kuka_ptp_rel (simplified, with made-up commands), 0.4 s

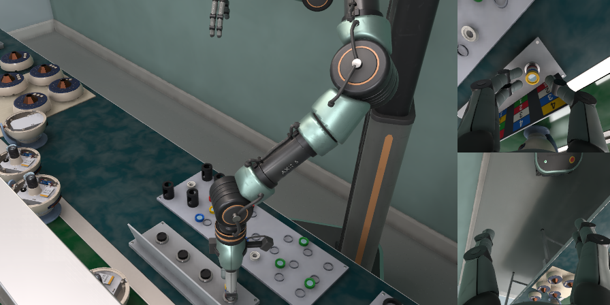R joints 6 0 109 0 -115 -90, 433 -237 266, 0 0 -100, 0 100 0, 126, tips 0 -75 146, 12 74 147, -12 74 147. L joints -26 49 64 63 -50 -101, 202 603 58, 0 0 -100, -26 97 0, 36, tips 0 27 145, 12 -26 146, -12 -26 147. Torso joints 931. Base. Camera 61 1229 893, 18 -77 -61, -97 -23 1

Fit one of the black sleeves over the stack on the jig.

R: PTP_REL {A1 0.06, A2 0.02, A3 -0.09, A4 0.03, A5 0.01, A6 0.01}
L: PTP_REL {A1 -4.17, A2 1.68, A3 9.29, A4 -3.14, A5 -1.15, A6 17.37}
L: GRIP(44.3)
